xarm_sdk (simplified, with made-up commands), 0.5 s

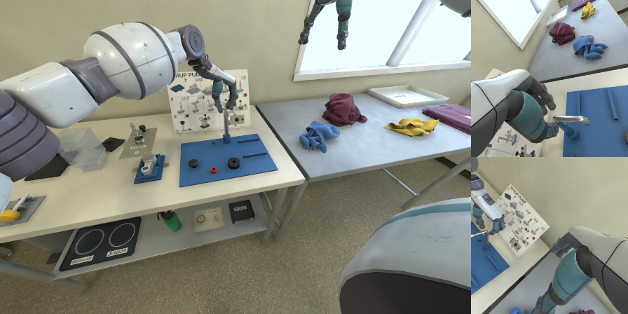R 600 -620 411, 0 0 -100, 100 0 0, 119, tips 21 -14 152, 30 130 154, 6 130 155. L 771 -346 188, -1 0 -100, -16 99 0, 26, tips 21 -35 154, 34 -81 154, 9 -81 154. Base. Camera 220 -45 481, 62 -40 -68, -54 -84 0
right.set_servo_cartesian([600.2, -620.4, 411.2, -179.9, 0.0, 90.0])
right.set_gripper_position(850)
right.move_thumb(21.3, -13.6, 151.9)
right.move_index(29.9, 129.6, 153.6)
right.move_middle(5.7, 130.3, 154.5)
left.set_servo_cartesian([770.7, -346.4, 188.2, 179.9, -0.4, -170.8])
left.set_gripper_position(189)
left.move_thumb(21.0, -34.5, 153.6)
left.move_index(33.8, -81.4, 154.5)
left.move_middle(8.8, -81.3, 154.4)
base.move(0.0, 0.0, 0.0)

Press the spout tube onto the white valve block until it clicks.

right.set_servo_cartesian([600.5, -620.4, 411.1, -179.9, 0.0, 90.0])
right.move_thumb(21.2, -13.5, 151.9)
left.set_servo_cartesian([771.5, -345.9, 139.3, 180.2, -0.1, -170.8])
left.set_gripper_position(190)
left.move_thumb(21.0, -34.6, 153.6)
left.move_middle(8.8, -81.5, 154.3)
base.move(0.1, 0.1, 0.0)
